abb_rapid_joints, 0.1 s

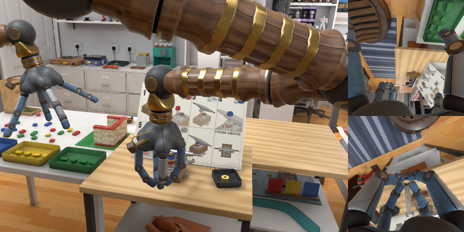R joints 74 73 -120 138 57 -82 45, 409 -230 96, 0 1 -100, 90 43 1, 17, tips 0 -16 177, 18 -1 178, 4 21 179, -19 0 178. L joints 59 75 -100 133 74 -79 -53, 496 156 199, 4 -27 -96, 61 77 -19, 195, tips 0 110 179, 144 0 159, 0 -110 179, -146 0 158. Torso joints 407. Base. Camera -274 -456 543, 91 25 -34, 27 -96 2
T_ROB_R: MoveAbsJ [73.8,73.2,-119.7,137.6,57.1,-81.7,44.7], vmax, fine, tool0;
T_ROB_R: g_MoveTo 17.2;
T_ROB_R: Set_thumb [0.0,-16.1,177.1];
T_ROB_R: Set_index [18.4,-1.2,178.2];
T_ROB_R: Set_middle [4.3,20.7,178.9];
T_ROB_R: Set_ring [-19.3,0.4,178.2];
T_ROB_L: MoveAbsJ [59.1,74.9,-99.6,133.3,73.8,-78.9,-52.6], vmax, fine, tool0;
T_ROB_L: g_MoveTo 195.4;
T_ROB_L: Set_thumb [0.0,109.8,178.6];
T_ROB_L: Set_index [144.0,0.2,159.4];
T_ROB_L: Set_middle [-0.2,-109.6,179.0];
T_ROB_L: Set_ring [-145.9,0.0,157.6];
Set_torso [406.6];
Set_base [0.0,0.0,0.0];

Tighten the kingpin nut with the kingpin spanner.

T_ROB_R: MoveAbsJ [74.6,78.6,-115.7,139.5,63.2,-80.1,33.2], vmax, fine, tool0;
T_ROB_R: g_MoveTo 2.5;
T_ROB_R: Set_thumb [0.0,4.6,163.8];
T_ROB_R: Set_index [3.3,0.4,170.3];
T_ROB_R: Set_middle [-1.8,-13.6,155.6];
T_ROB_R: Set_ring [13.2,1.4,156.0];
T_ROB_L: MoveAbsJ [59.0,74.9,-99.6,133.4,73.9,-79.0,-52.5], vmax, fine, tool0;
T_ROB_L: Set_index [145.9,0.3,157.6];
T_ROB_L: Set_middle [-0.2,-109.5,179.1];
T_ROB_L: Set_ring [-145.8,0.0,157.7];
Set_base [0.1,-0.1,0.0];
